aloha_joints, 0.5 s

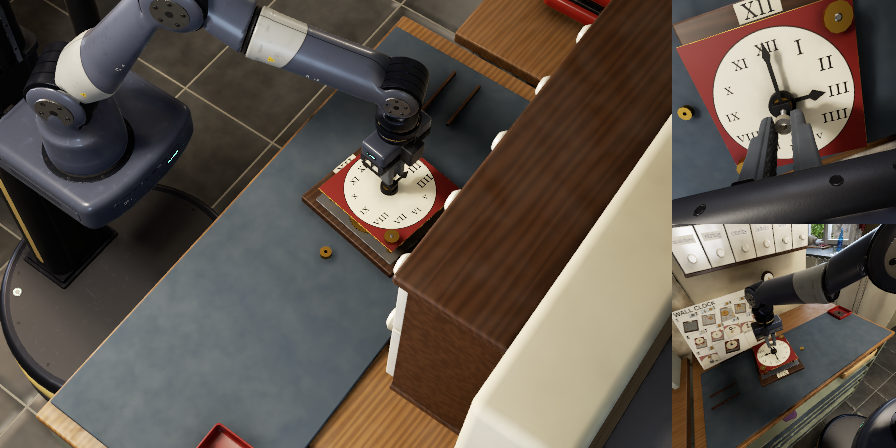R joints -23 44 62 0 74 -149, 565 211 121, 0 0 -100, 14 99 0, 15. Torso joints 504. Base. Camera 991 -561 1478, -28 41 -87, 81 59 1
[-0.395, 0.761, 1.079, 0.000, 1.297, -2.605, 0.14, 0.504, 0.000, 0.000, 0.000]

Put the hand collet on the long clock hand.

[-0.396, 0.769, 1.094, 0.000, 1.274, -2.604, 0.08, 0.504, 0.000, 0.000, 0.000]
